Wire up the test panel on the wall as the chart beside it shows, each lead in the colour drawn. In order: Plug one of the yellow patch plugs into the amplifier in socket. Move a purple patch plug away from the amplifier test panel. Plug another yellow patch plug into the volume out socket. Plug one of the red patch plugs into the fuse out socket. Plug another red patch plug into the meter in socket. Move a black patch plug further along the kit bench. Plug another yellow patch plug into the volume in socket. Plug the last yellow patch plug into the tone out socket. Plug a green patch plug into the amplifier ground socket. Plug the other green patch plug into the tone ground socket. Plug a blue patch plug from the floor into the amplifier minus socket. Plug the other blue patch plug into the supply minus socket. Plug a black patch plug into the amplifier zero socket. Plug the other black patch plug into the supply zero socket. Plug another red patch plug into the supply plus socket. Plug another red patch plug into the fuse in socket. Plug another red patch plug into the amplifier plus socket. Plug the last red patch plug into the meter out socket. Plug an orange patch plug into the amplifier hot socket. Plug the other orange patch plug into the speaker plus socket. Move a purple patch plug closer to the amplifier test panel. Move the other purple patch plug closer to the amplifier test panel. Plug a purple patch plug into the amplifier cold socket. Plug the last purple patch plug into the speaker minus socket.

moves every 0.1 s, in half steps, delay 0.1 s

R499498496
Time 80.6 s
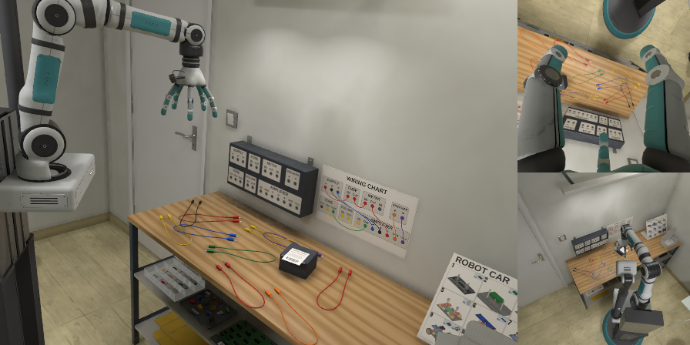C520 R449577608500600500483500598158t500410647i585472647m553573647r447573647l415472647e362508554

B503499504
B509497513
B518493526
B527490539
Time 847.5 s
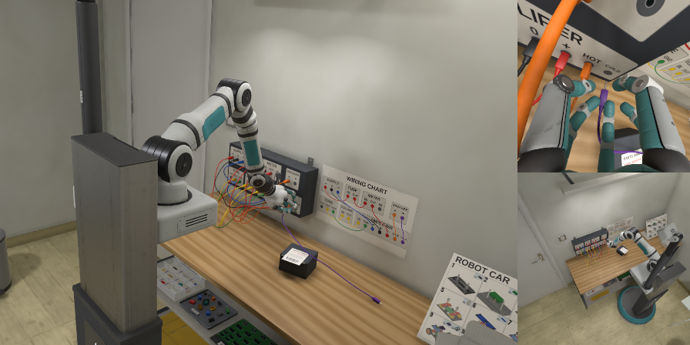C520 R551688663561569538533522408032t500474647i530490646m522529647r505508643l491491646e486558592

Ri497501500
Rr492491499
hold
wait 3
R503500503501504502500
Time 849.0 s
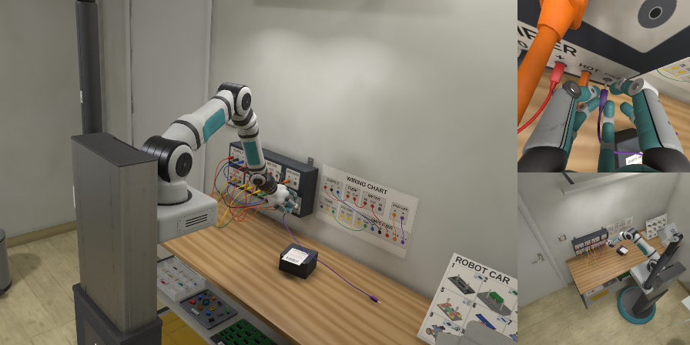C520 R553690667562571534526523406030t500478646i527491646m522529647r505508643l491491646e487562593

R504500500
R504498500
R505496502
hold
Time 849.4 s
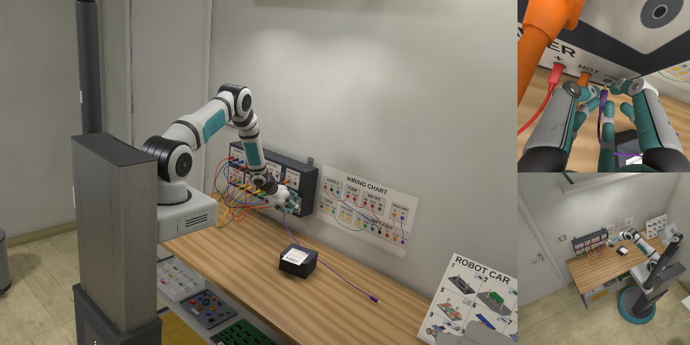C520 R554690667561571534526523406030t500478646i527491646m522529647r505509644l490491646e487562593

hold
R504496500
hold
hold
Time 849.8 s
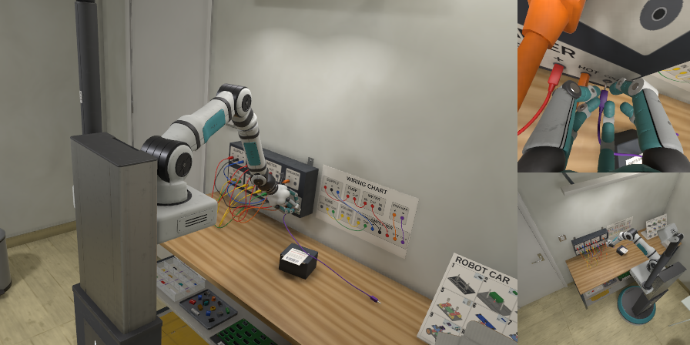C520 R554690667561571534526523406030t500478646i527491646m522529647r505509644l490492646e487562593

hold
hold
hold
hold
R498496494
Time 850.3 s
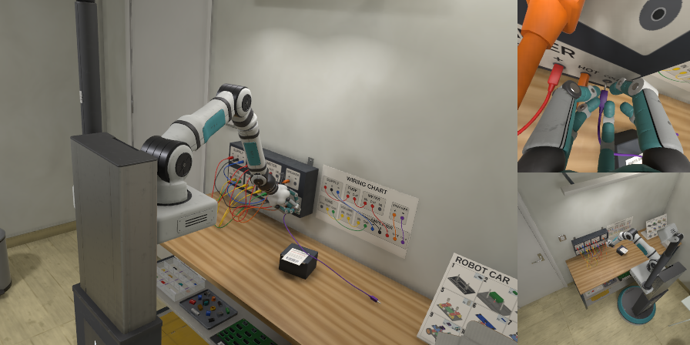C520 R554690667561571534526523406030t500478646i527491646m522529647r505509644l490492646e487562593

R491496488
R482498481
R479498478
R485498484
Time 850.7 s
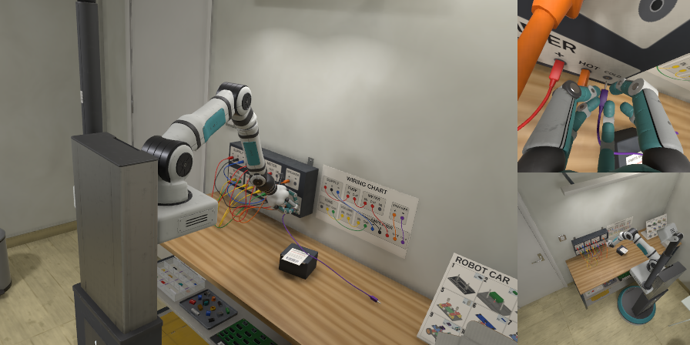C520 R552690665562571534526523406030t500478646i527491646m522529647r505508643l491491646e486560593

hold
hold
hold
hold
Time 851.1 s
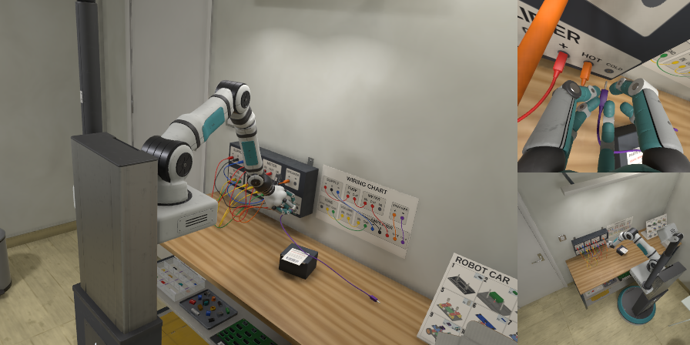C520 R550690664562571534526523406030t500478646i527491646m522529647r505508643l491491646e486560593

Ri508497500r498488492l509509495
Rr497484491l518513485
Rr495485492l519513485
Rr492490498
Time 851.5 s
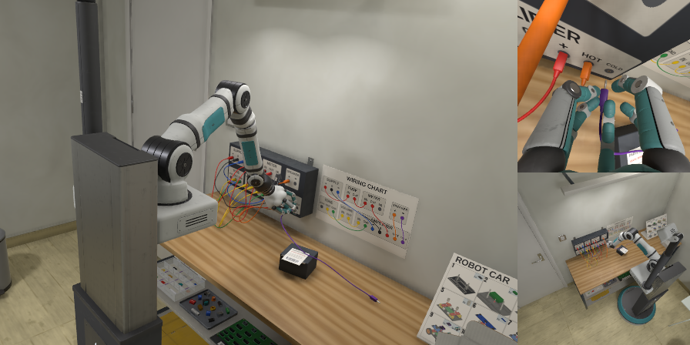C520 R550690664562571534526523406030t500478646i534489646m522529647r509504638l492491645e486560593

Rr488492501l517512487
Rr488494502l517511486
Rr487494502l518510486
hold
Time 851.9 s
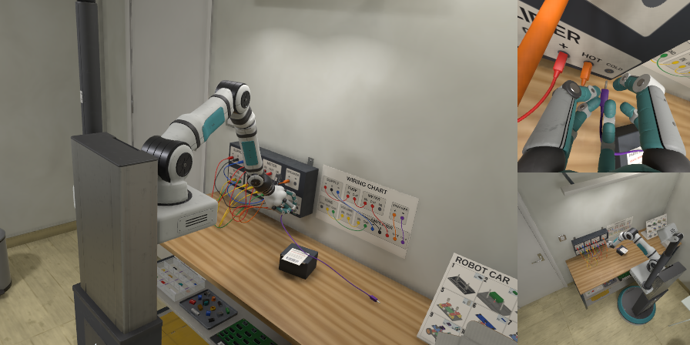C520 R550690664562571534526523406030t500478646i535488646m522529647r508506639l492491645e486560593

hold
hold
hold
Ri498501500
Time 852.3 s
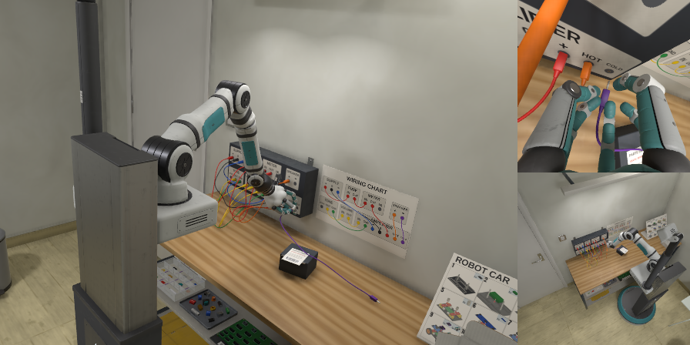C520 R550690664562571534526523406030t500478646i535488646m522529647r506508640l493490644e486560593

Ri490503500
Rr490490499
hold
Rr491489498l515512488
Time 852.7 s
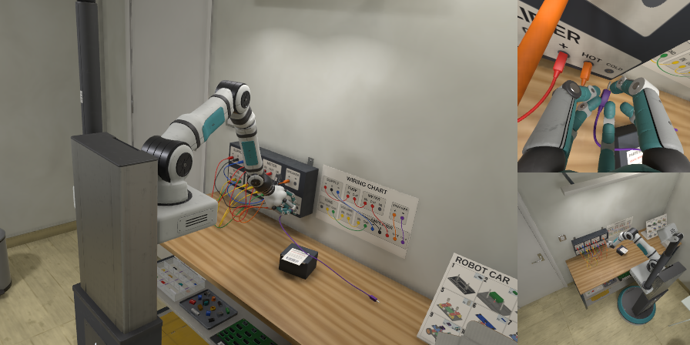C520 R550690664562571534526523406030t500477646i526491647m522529647r505509641l494490644e486560593

Rr492488497
Rr493487496l513512489
hold
hold
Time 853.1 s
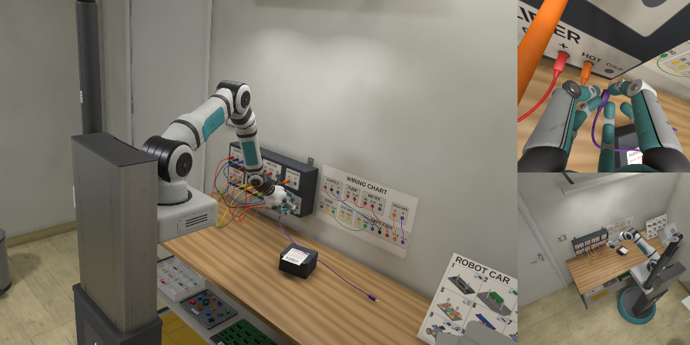C520 R550690664562571534526523406030t500477646i525491646m522529647r505509641l494490644e486560593

hold
hold
R504496500499498503500
R509494507498496505500
R510494509498496507500
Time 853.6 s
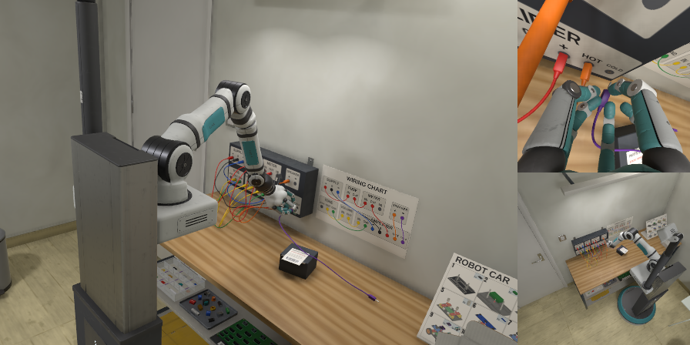C520 R551689665560572534527522406030t500477646i525491646m522529647r505509641l494490644e486560593

R507496508500496506500
R507496506
R505500502
R504502500
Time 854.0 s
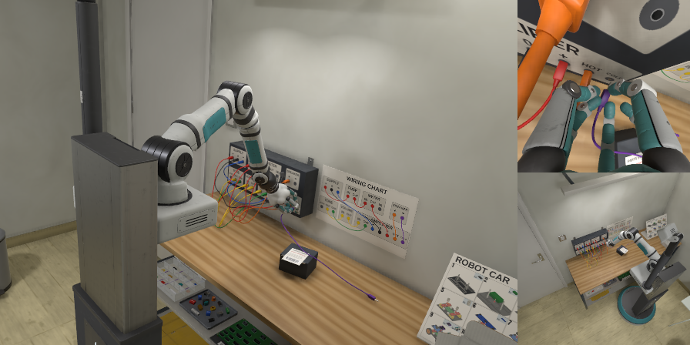C520 R553689667557574535528523407030t500477646i525491646m522529647r505509641l494490644e487560592

R504500500
R504500500
R504502500
R504500500
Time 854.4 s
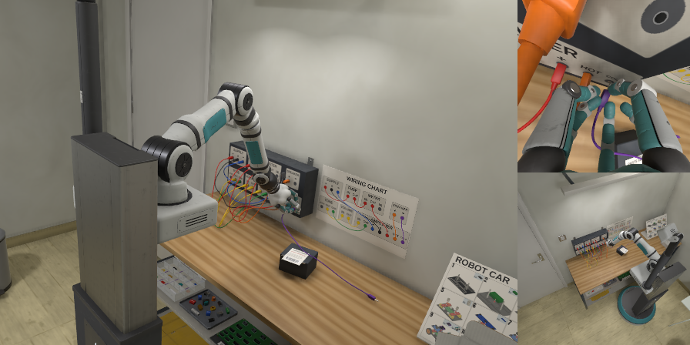C520 R554690668557574535528523407030t500477646i525491646m522529647r505509641l494490644e488561592

R505496502
hold
hold
hold
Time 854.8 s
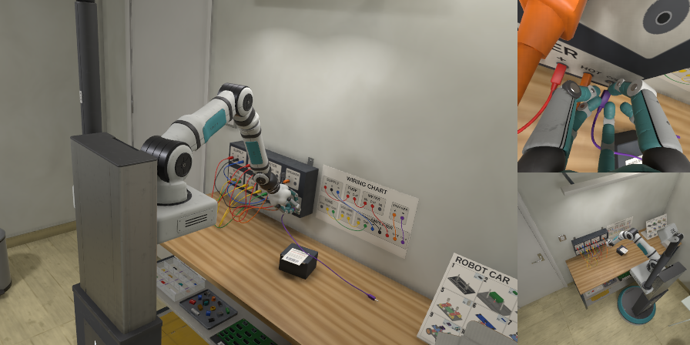C520 R554690668557574535528523407031t500477646i525491646m522529647r505510641l494490644e488562593

hold
hold
hold
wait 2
R498496494
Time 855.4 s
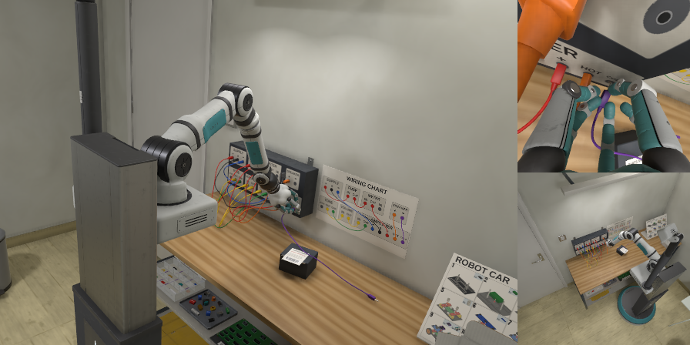C520 R554690668557574535528523407031t500477646i525491646m522529647r505510641l494490644e488562593

R491496488
R484498480
R478498476
R485496484
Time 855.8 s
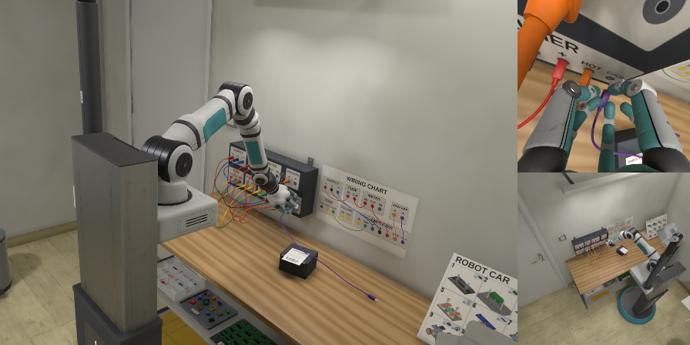C520 R552690665557574535528523407030t500477646i525491646m522529647r505509641l494490644e487559592

hold
hold
hold
R500498496
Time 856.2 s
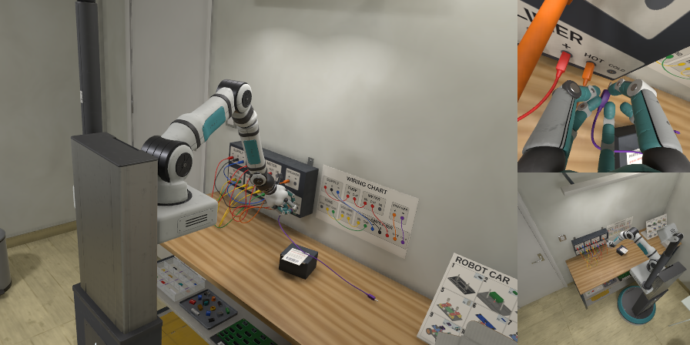C520 R550690664557574535528523407030t500477646i525491646m522529647r505509641l494490644e487559592

hold
Ri510497500r500481488l515514486
Rr500478486l517516485
Rr499479487l516516485
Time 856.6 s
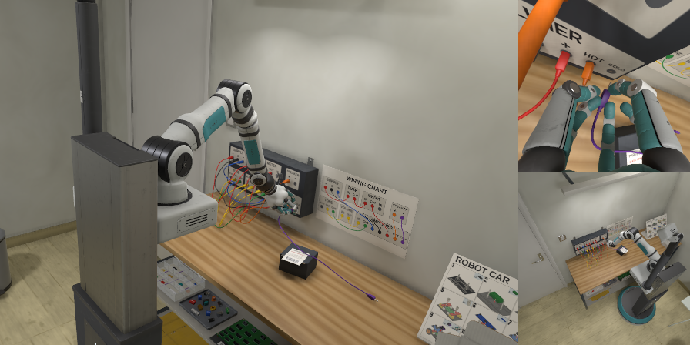C520 R550690664557574535528523407030t500477646i529490646m522529647r507508639l494490643e487559592

Rr493484494
Rr487493502l516513486
Rr495493497l512508489
hold
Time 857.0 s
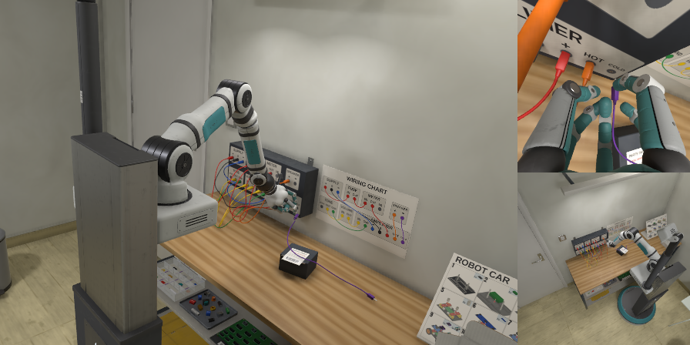C520 R550690664557574535528523407032t500478646i535488646m522529647r508491628l499500639e487559592

Rl511506490
Rr496499502
hold
hold
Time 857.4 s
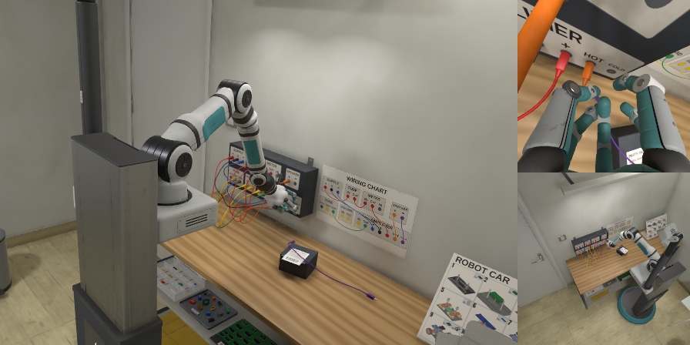C520 R550690664557574535528523407033t500478646i535488646m522529647r509488624l502501637e487559592

hold
hold
hold
hold
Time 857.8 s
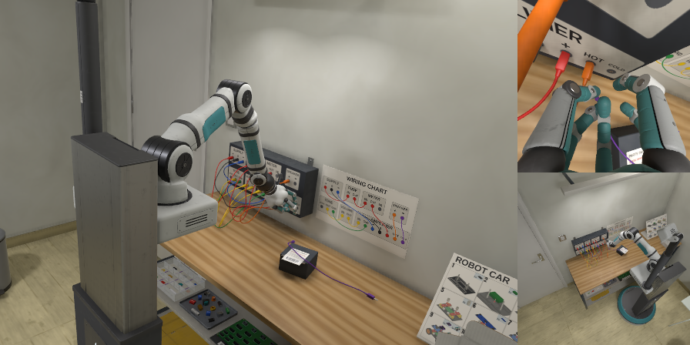C520 R550690664557574535528523407033t500478646i535488646m522529647r509488624l502501637e487559592

Rt500498500i498501500m499499500r497498499l506504495
Rt500494500i492503500m495494500r491510513l485495507
Rr490513512l487496504
Rr491513512l487495504
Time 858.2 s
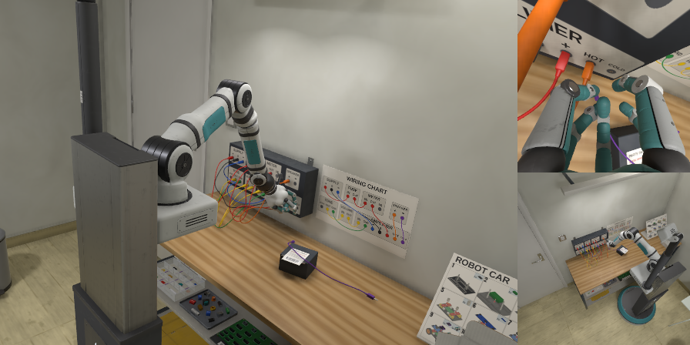C520 R550690664557574535528523407029t500473646i530490647m519526647r504493631l492499641e487559592

Rr491513509l486495504
Rr490513508l485494504
Rr490513507l485494504
Rr490514506
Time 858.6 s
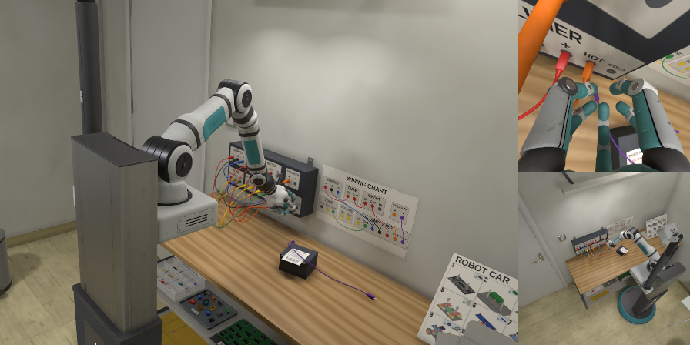C520 R550690664557574535528523407029t500472646i527491646m517523646r494508641l477493646e487559592

Rr490514505
Rr491513504
Rl499500500
hold
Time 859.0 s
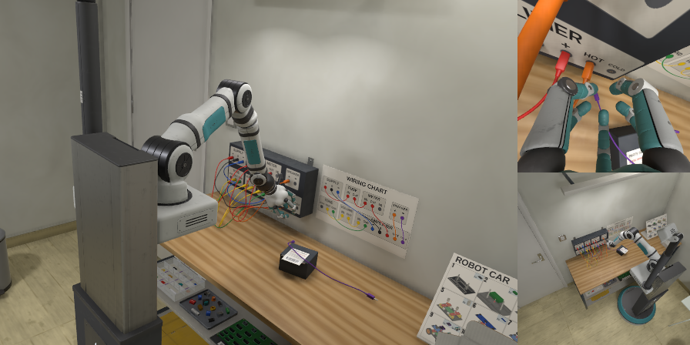C520 R550690664557574535528523407041t500472646i527491646m517523646r483523646l472490647e487559592

hold
hold
hold
R500492483
R502484467
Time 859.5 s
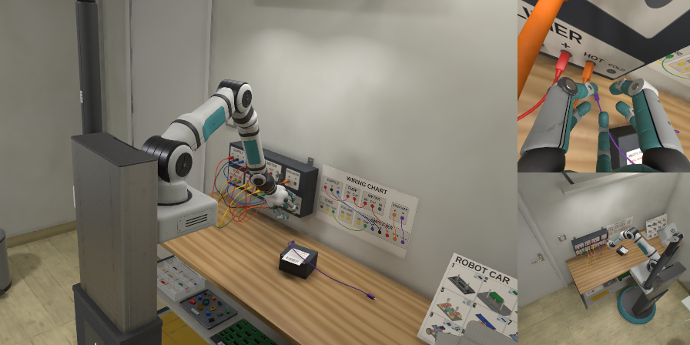C520 R550689663557574535528523407042t500472646i527491646m517523646r482525646l471491647e487558591

R504476449
R508470435499502498500
R521468426500510496500
R537468424502520493500
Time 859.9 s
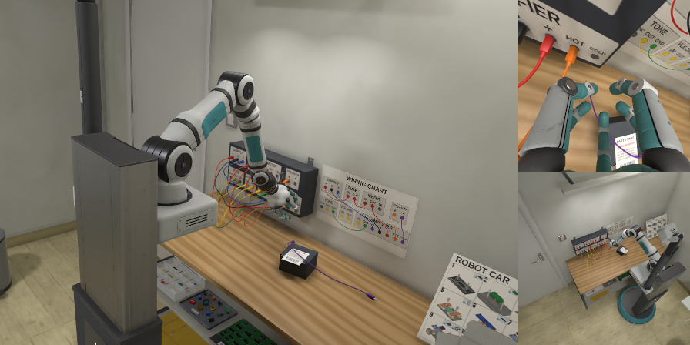C520 R553683650560573534525523406042t500472646i527491646m517523646r482525646l471491647e488549586

R560472422500532489500
R577478422499540485500
R589484419496548484500
R595490417494554483500
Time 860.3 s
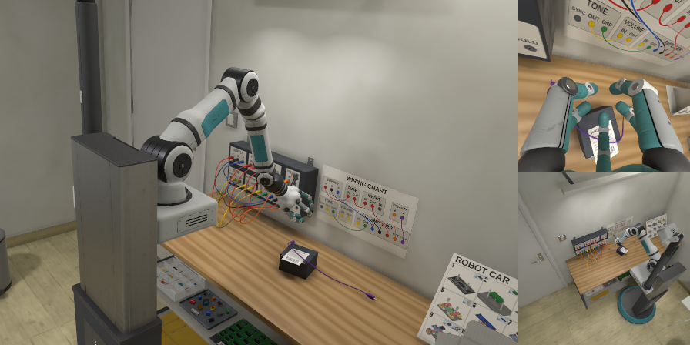C520 R570678633573567514499521402042t500472646i527491646m517523646r482525646l471491647e493549582

R595498417494558485500
R595506417494558489500
R590512421495558491500
R585518425498556494500
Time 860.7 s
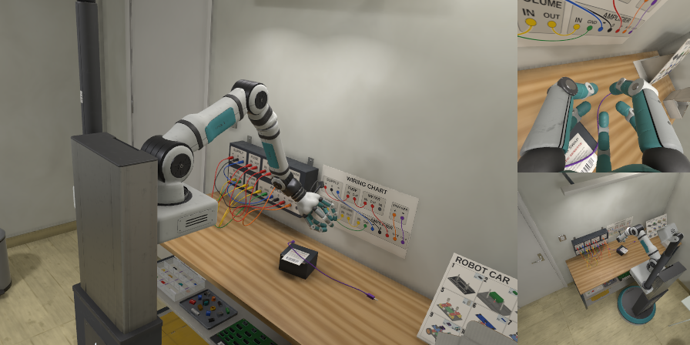C520 R591679614577560478459519411042t500472646i527491646m517523646r482525646l471491647e502560582

R577522432501552497500
R570524437504550499500
R562524444506544500500
R556526451509538501500
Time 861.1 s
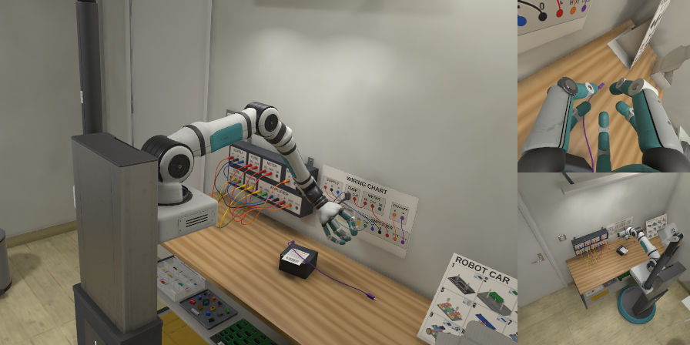C520 R607685600563561452429521433042t500472646i527491646m517523646r482525646l471491647e512578579

R543526460509530501500
R531526469507522502500
R518522480504512500500
R508516488502506499500
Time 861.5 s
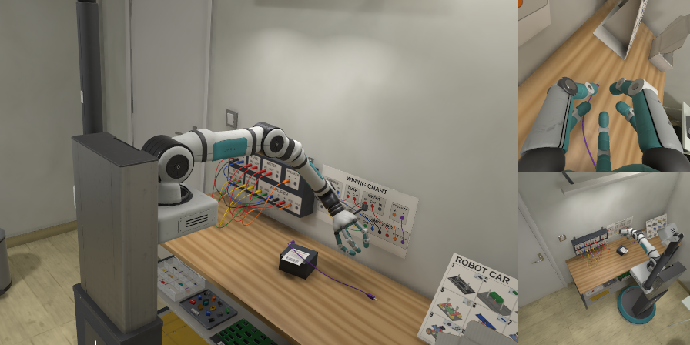C520 R614691593553564445418523448042t500472646i527491646m517523646r482525646l471491647e516591576

R504506494502502499500
hold
hold
hold
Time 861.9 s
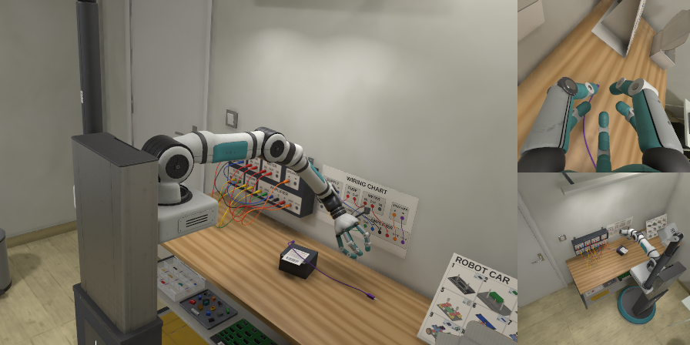C520 R615692592553564444417523449042t500472646i527491646m517523646r482525646l471491647e517592576

hold
hold
R498498501
hold
R497498499
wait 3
R499508498e500516500
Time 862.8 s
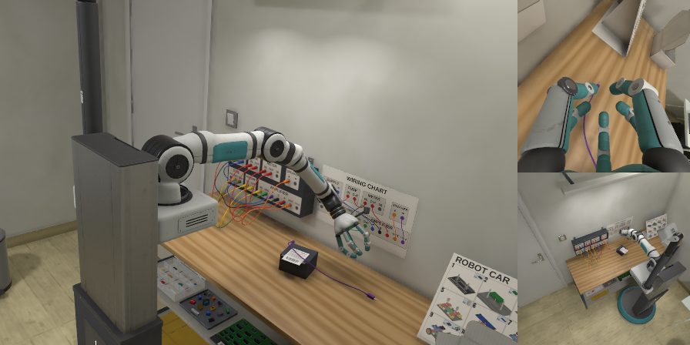C520 R615692593553564445417523449042t500472646i527491646m517523646r482525646l471491647e517592576

R499524498e500534500
R499540496e500548500
R499546496e500554500
R499546498e499552503
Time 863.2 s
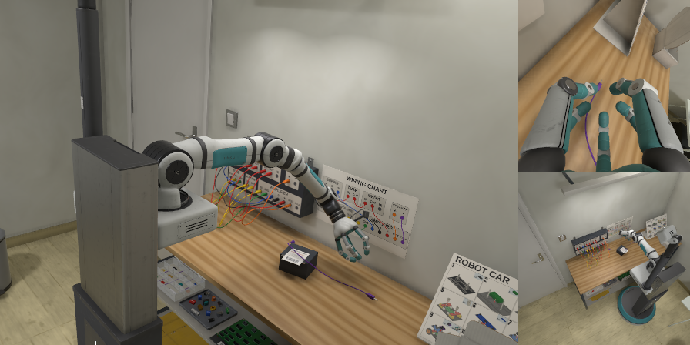C520 R615699593553564444417523449042t500472646i527491646m517523646r482525646l471491647e517601576

R499540498e498546501
R497528499e501536502
hold
hold
